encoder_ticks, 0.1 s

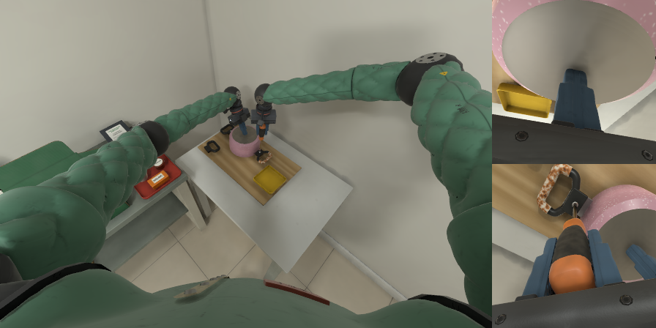R joints 85 18 -116 77 91 -62 55, 852 -13 951, -1 0 -100, -9 100 0, 29. L joints 59 14 -70 44 -94 82 73, 927 78 865, -28 -32 -91, 76 -65 0, 0. Torso joints 913. Base. Head 5 53. Camera 140 6 1663, 59 5 -81, 8 -100 0
3012,2254,732,2928,3083,1340,2673,29,2721,2209,1248,2545,974,2985,2875,0,913,0,0,2048,2101,2657

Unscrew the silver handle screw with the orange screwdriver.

3014,2254,730,2929,3080,1343,2368,0,2719,2207,1247,2542,972,2980,2874,0,911,0,0,2048,2100,2656
